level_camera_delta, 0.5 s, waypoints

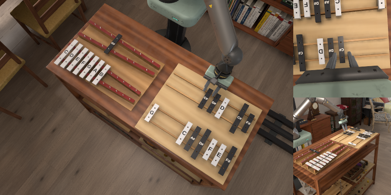R 264 1006 385, -19 94 -28, -83 0 55, 35. Base. Camera 1942, -2 94 33, 100 2 0

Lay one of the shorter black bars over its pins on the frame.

R492549485500500500500
